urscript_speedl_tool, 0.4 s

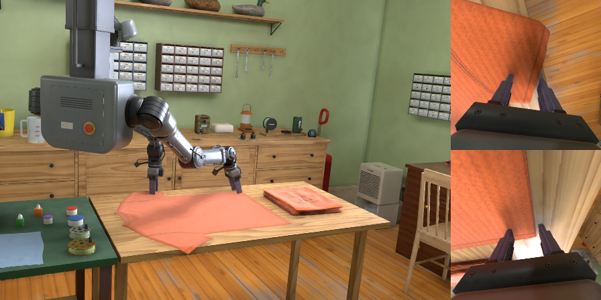R 104 672 2272, 31 94 15, -42 0 91, 51. L -316 673 2162, 0 100 0, 8 0 100, 51. Base. Camera 692, 1 20 98, 100 -7 0

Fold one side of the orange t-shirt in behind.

speedl(in_tool([0.002, 0.001, 0.017, 0.00, 0.00, 0.00]), a=5) # right
rq_move(116) # right
speedl(in_tool([0.000, 0.000, 0.009, 0.00, 0.00, 0.00]), a=5) # left
rq_move(117) # left
set_base([0.000, 0.000, 0.000])
